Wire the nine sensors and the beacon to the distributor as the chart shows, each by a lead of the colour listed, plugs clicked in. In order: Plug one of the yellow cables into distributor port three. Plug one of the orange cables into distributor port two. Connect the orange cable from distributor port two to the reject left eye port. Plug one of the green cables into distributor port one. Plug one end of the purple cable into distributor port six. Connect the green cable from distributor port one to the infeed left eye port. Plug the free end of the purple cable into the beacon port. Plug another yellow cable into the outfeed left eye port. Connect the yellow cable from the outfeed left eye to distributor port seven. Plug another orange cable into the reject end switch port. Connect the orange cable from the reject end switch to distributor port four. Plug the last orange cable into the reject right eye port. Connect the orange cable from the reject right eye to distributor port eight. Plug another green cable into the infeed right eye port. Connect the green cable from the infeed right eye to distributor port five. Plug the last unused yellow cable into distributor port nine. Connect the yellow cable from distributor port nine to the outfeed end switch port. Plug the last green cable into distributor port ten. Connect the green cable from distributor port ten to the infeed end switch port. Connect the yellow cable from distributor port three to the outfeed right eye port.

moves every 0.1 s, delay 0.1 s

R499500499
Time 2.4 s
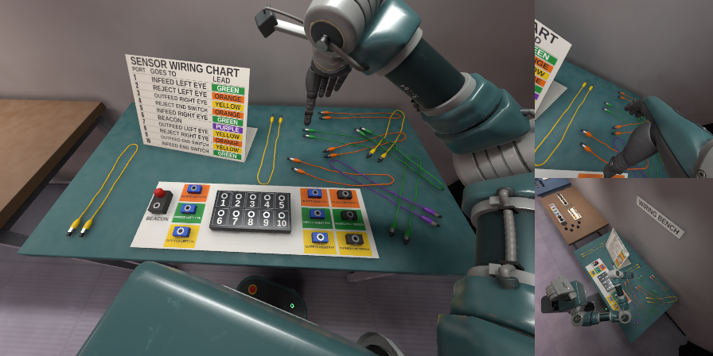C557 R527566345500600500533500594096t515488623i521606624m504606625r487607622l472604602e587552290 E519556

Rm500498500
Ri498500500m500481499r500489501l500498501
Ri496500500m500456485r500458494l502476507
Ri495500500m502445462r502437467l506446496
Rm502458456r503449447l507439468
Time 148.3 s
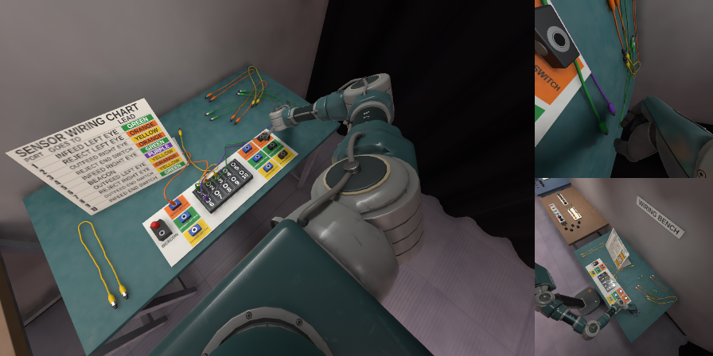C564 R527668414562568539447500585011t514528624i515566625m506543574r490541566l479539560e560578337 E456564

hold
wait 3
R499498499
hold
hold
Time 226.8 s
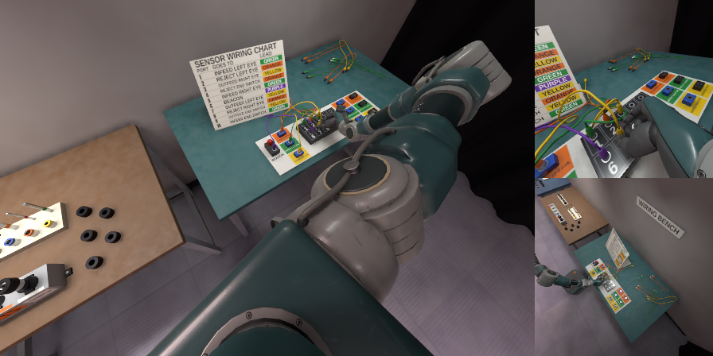C564 R562663398439573530546501589002t514535623i516559624m507545563r490543556l478542551e586556324 E456564

R499503498t503522491i504479491
R499505499t503525489i504476489
R499506499t504528487i504473486
R499506499500500500500t503529487i500471485
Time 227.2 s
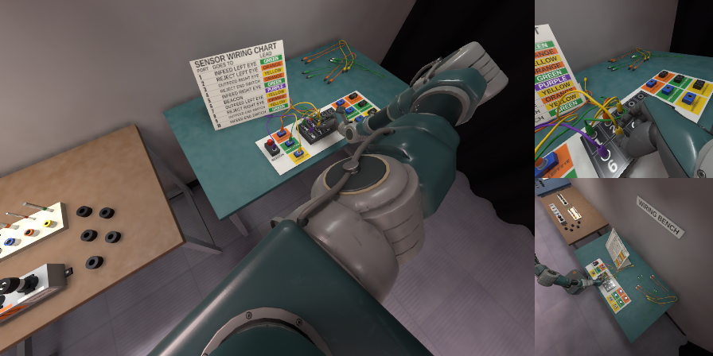C564 R562664398439573530545501589001t514536623i521559625m507545563r490543556l478542551e586557325 E456564

R498508498
R498509497
R498508498t504529486
R498506498
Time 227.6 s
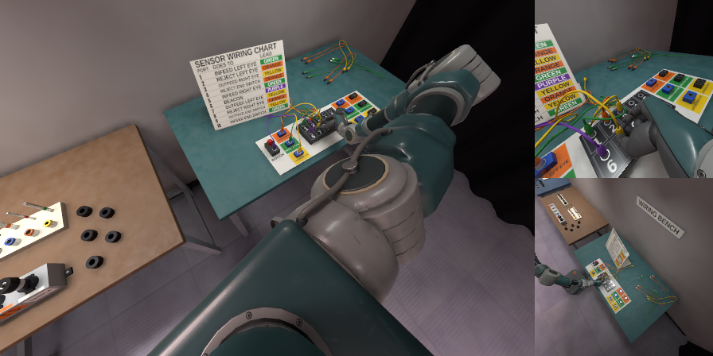C564 R563665398439573531546501589001t514536623i517559625m507545563r490543556l478542551e585558326 E456564

hold
hold
R498503498
R498501499
R498499499
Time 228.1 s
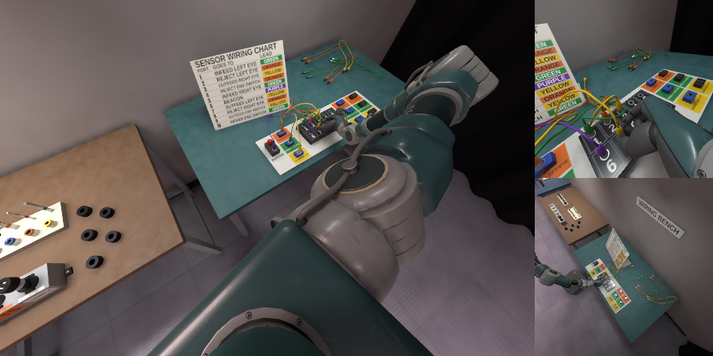C564 R563665398439573531546501589001t515537623i517559625m507545563r490543556l478542551e585558326 E456564

R498497499
R498496499
Rt504526488i504474487
R499496499t503521491i503478490
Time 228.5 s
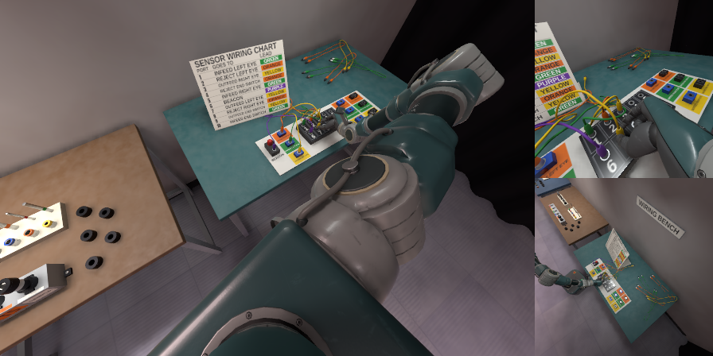C564 R562665397439573530545502589001t513537623i517559625m507545563r490543556l478542551e585557324 E456564

Rt504524489i504475488
Rt505527487i504472486
Rt505529486i503471485
hold
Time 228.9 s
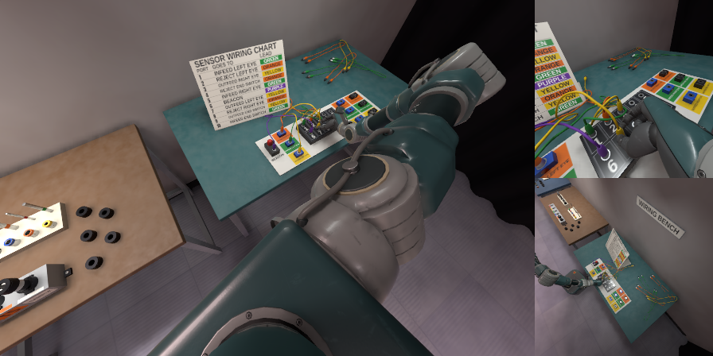C564 R562664397439573530545502589001t512537623i517559625m507545563r490543556l478542551e585557324 E456564

hold
R500499498t507528486
R500501498t506522491i504478490
R500500498t502508498i501492498
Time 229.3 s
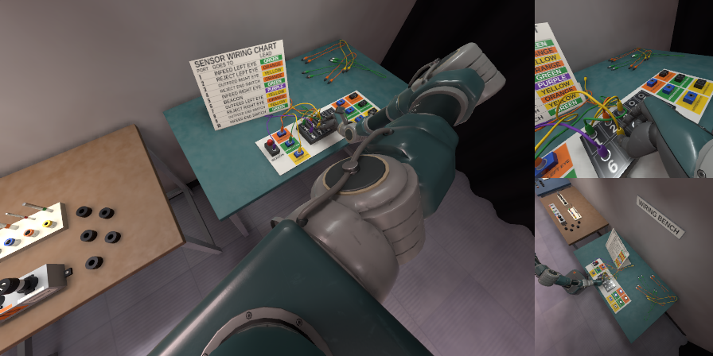C564 R562664397439573530545502589000t512537623i516559625m507545563r490543556l478542551e585557324 E456564

R499499498t499500500i501500500
Rt499499500i500501500
Rt500499500i500502500
Rt500498500i500502500
Rt500497500i500503500
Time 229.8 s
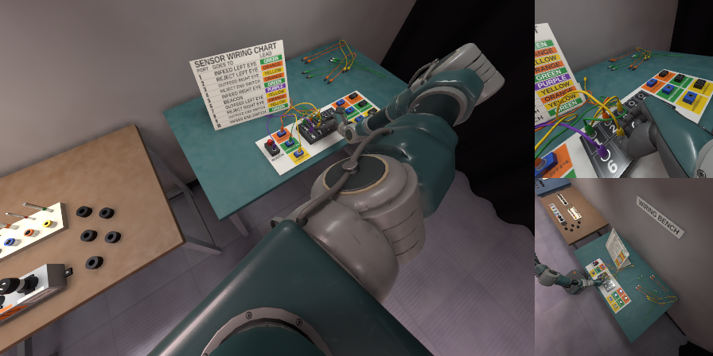C564 R562664397439573530545502589004t512534623i516562625m507545563r490543556l478542551e585557325 E456564

Rt500497499
Rt501496500i500501500m500499503r500498502l500499502
Rt502497501m500498507r500499503l500499503
Rt503498501i500501500m500498507r500498506l501497504
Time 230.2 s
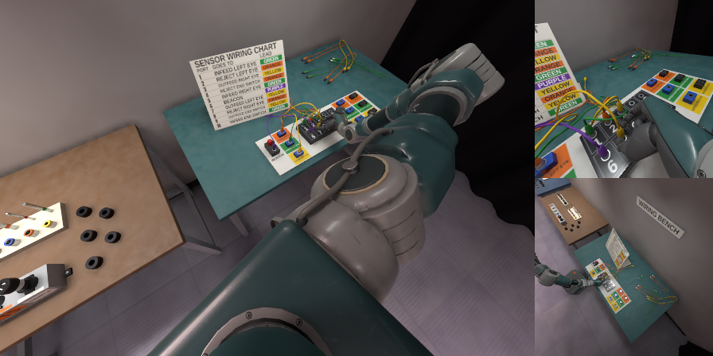C564 R562664397439573530545502589009t512530623i516564625m507545564r490542557l478541552e585557325 E456564

Rt502499501i499501500m500498505r500500504l501499505
Rm499499504r500500504
Rm499500502r500500502l500500503
R500499498t501500500m500500502r500500502
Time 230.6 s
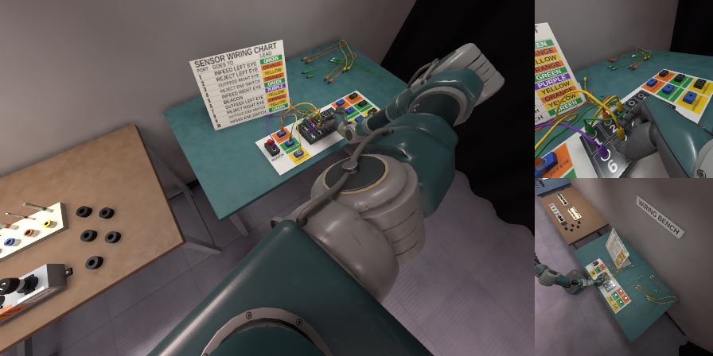C564 R562664397439573530545502589010t514529624i515565625m506542571r490542563l479540557e585557325 E456564

R505492495m500501502r500500502l500500502
R514480490
R522466484500499500500r500499501
R526455479499498500500m500501501
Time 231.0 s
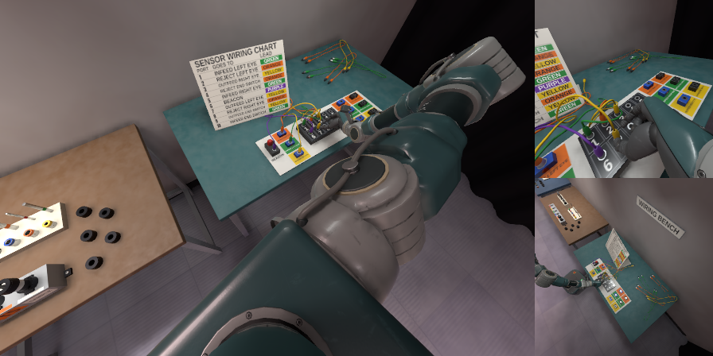C564 R566659395439574530545502589010t515529624i515565625m506543573r490542565l478539559e588554322 E456564

R522450477498496499500r500499501
R509450478497493496500
R498456482498491495500
R491464487501490495500
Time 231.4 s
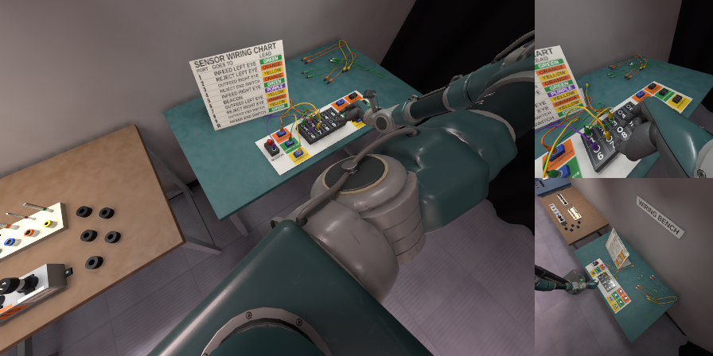C564 R573638386440577523539503592011t515529624i515565625m506544574r490541566l478539559e597537308 E456564

R490477493502492496500
R494490497
hold
hold
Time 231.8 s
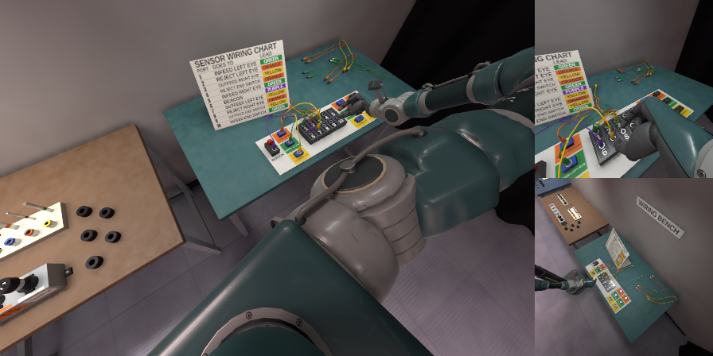C564 R572630383442579519531500595011t515529624i515565625m506544574r490541566l478539559e600529301 E456564

hold
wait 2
R497500499
hold
hold
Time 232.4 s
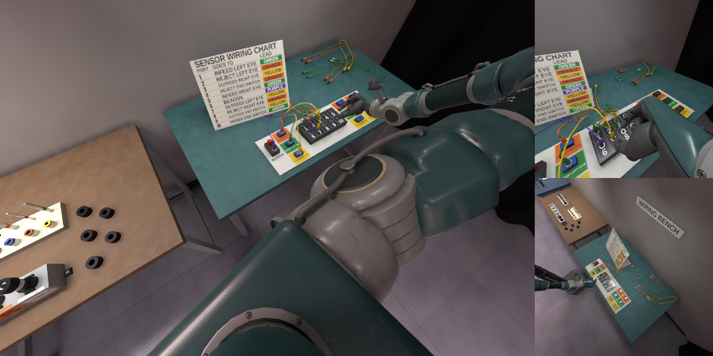C564 R571630383442579519531500595011t515529624i515565625m506544574r490541566l478539559e599529301 E456564

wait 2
B499498501
B498495502
B497493503
R500500499 B497491504
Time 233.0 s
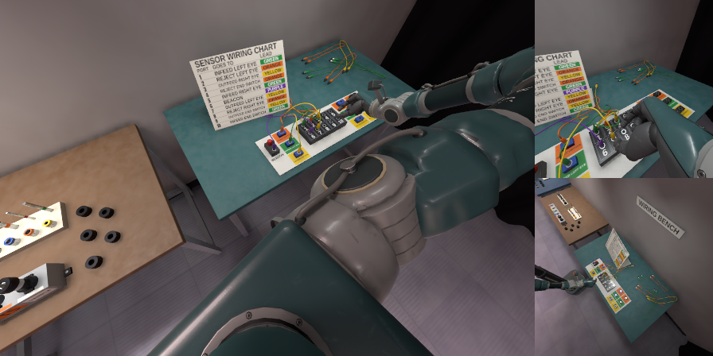C564 R571630383442579519531500595011t515529624i515565625m506544574r490541566l478539559e600529301 E456564

B496488505
B495486506
B494484507
B494482508
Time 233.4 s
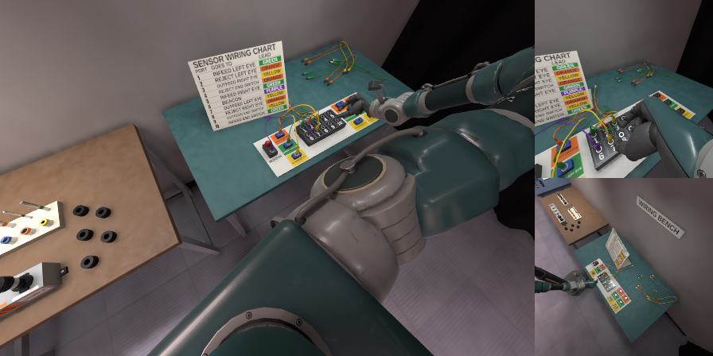C564 R571630383442579519531500595011t515529624i515565625m506544574r490541566l478539559e600529301 E456564

B493480509
B492478510
B491476511
B491474511
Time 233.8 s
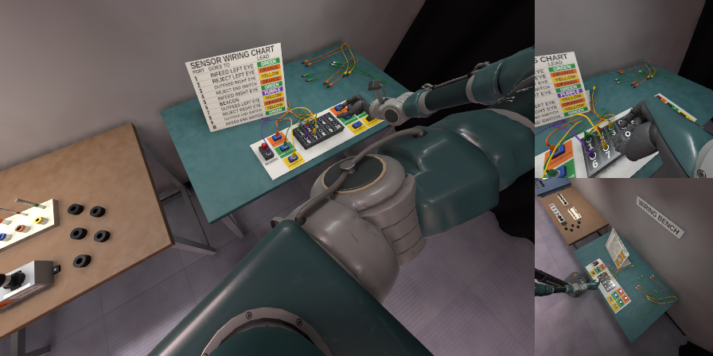C564 R571630383442579519531500595011t515529624i515565625m506544574r490541566l478539559e600529301 E456564

B490472512
B489470513
B489468514
B488466515
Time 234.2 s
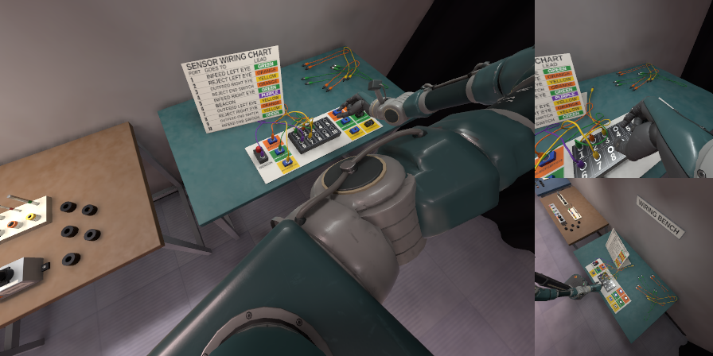C564 R571630383442579519531500595011t515529624i515565625m506544574r490541566l478539559e600529301 E456564

B488465516
B487464516
B486462516
B486460517
